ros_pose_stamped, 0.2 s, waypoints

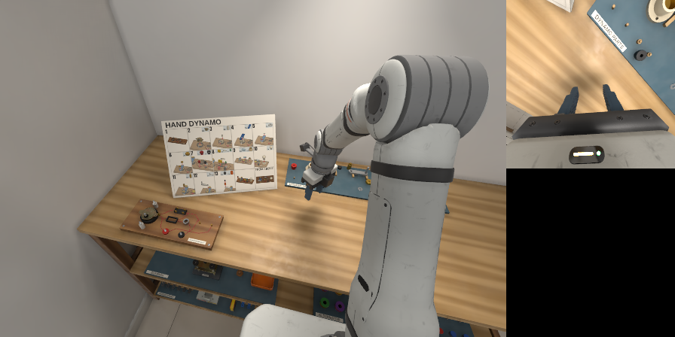R 544 78 105, -1 1 -100, 75 -66 -1, 46. Base. Camera 3 168 730, 69 16 -71, 23 -97 0
pose: {position: {x: 0.5439, y: 0.0784, z: 0.1049}, orientation: {x: -0.911, y: -0.412, z: 0.001, w: 0.004}}
gripper: {position: 0.0461}
base: {forward: 0.0000, left: 0.0000, turn_left: 0.000}

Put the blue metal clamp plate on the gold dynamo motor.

pose: {position: {x: 0.5651, y: 0.0239, z: 0.1017}, orientation: {x: -0.896, y: -0.444, z: 0.002, w: 0.000}}
